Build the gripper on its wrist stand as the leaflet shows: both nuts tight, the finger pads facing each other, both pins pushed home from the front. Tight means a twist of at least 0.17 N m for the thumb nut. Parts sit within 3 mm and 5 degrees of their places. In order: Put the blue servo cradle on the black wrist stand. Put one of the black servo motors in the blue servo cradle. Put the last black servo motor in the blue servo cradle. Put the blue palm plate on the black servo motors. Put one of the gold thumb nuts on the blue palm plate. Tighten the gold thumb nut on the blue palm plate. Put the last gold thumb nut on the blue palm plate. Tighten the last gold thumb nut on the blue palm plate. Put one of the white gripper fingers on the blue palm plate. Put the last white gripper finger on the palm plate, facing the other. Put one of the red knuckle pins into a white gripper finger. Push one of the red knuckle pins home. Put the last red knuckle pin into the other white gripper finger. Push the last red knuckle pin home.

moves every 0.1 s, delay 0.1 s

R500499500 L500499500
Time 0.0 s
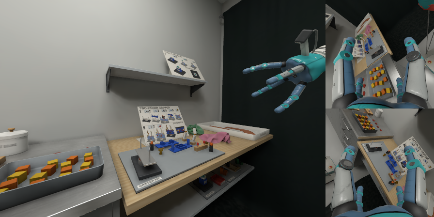C502 R575486333420550534546514588127t500427623i572500623m500572623r428500623e635517274 L431487280570546554561500421126t500573623i573500623m500427623r427500623e389520207 E463502

R500496499e497501504 L500496500e496494496
R501490499e493500509 L501489499e491483491
R501482500e491494512 L500481499e489472488
R500476500e492487513 L500476499e490467489
R500473499e493483514 L500472499e491465491
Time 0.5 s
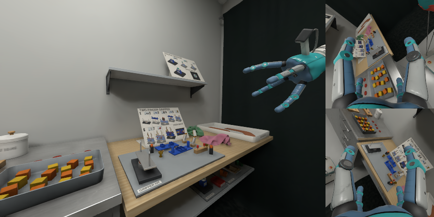C502 R575486333420550534546514588127t500427623i572500623m500572623r428500623e633521278 L431486280570546554561500421126t500573623i573500623m500427623r427500623e386518204 E463502

R500476499e494484510 L500476500e494470493
R500477500e494484508 L500477500e495472494
R500479500e494485507 L500479499e495473493
R501484500e493489505 L501484499e496477492
R501491500e492496504 L500491500e497485493
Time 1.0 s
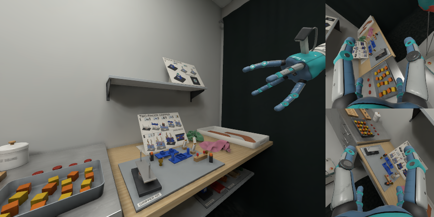C502 R575485333420550534546514588127t500427623i572500623m500572623r428500623e629524284 L431485280570546554561500421126t500573623i573500623m500427623r427500623e383512200 E463502

R500497499 Le499494496
hold
hold
L501498499
hold
B500500495
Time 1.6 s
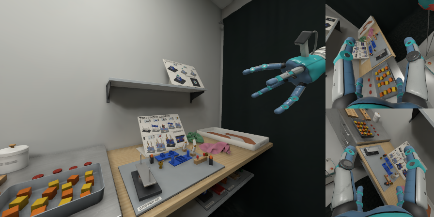C502 R575487333420550534546514588127t500427623i572500623m500572623r428500623e627525284 L431487280571546554561500421126t500573623i573500623m500427623r427500623e382511198 E463502

B501500486
B502500473
R502499499 B502499461
B502498451
R501499500 L501499501 B503497442
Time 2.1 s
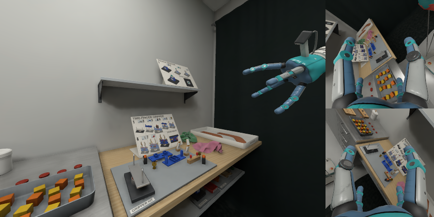C502 R575487333420550534546514588127t500427623i572500623m500572623r428500623e627525285 L431487280570546554561500421126t500573623i573500623m500427623r427500623e382511198 E463502

B504496434
B505495429
B505493428
L500499501 B504492427
B504490429
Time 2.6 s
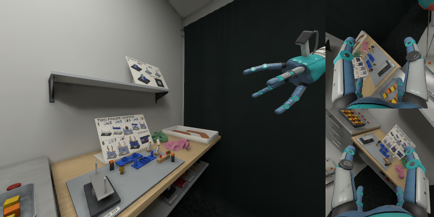C502 R576487333420550534546514588127t500427623i572500623m500572623r428500623e627525284 L431487280570546554561500421126t500573623i573500623m500427623r427500623e382511198 E463502

R501498499 B504488431
B504486436
B505485440
B506483445
B506481457
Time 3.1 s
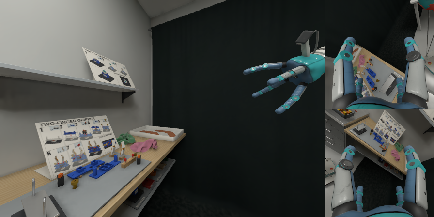C502 R576487333420550534546514588127t500427623i572500623m500572623r428500623e627525285 L431487280571546554561500421126t500573623i573500623m500427623r427500623e382511198 E463502

B505480468
R499499500 B504480479
L500498498 B504479486
B504478497
R500499500 B507478511
